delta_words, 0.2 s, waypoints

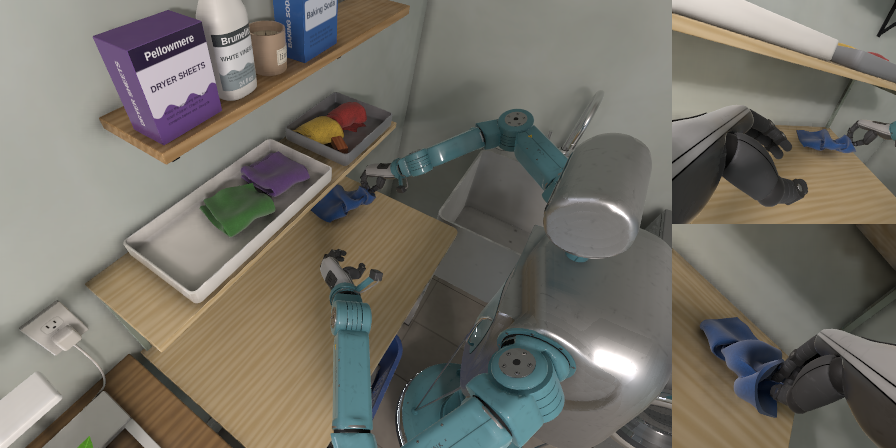R 137 852 912, -17 98 9, -83 -19 52, 0, tips 15 43 123, 21 57 125, 4 55 124. L 58 734 528, 48 53 70, 83 -1 -56, 41, tips 15 -19 124, 21 -75 126, 4 -75 125. Base. Camera 1787, 2 75 66, 100 -3 0

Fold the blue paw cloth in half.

R right 19 up 40 near 39 tipnear 4 cw 9 tipleft 2t501513495i499487495m500497498 L up 1 open 1t500500500i500500500m500500499 B500501500
